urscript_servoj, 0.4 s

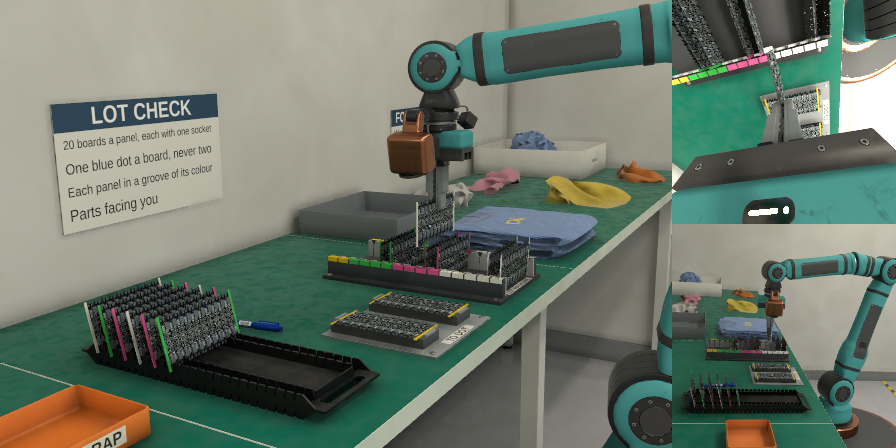R joints -31 -23 120 1 83 -77, 365 187 178, 0 1 -100, -95 -32 0, 4. Camera -524 1111 407, 77 -61 -20, -63 -78 -3
servoj([-0.5472, -0.4082, 2.1006, 0.0091, 1.4448, -1.3453])
rq_move(247)

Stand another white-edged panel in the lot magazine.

servoj([-0.2220, -0.4849, 2.1641, -0.0002, 1.4613, -1.6681])
rq_move(255)
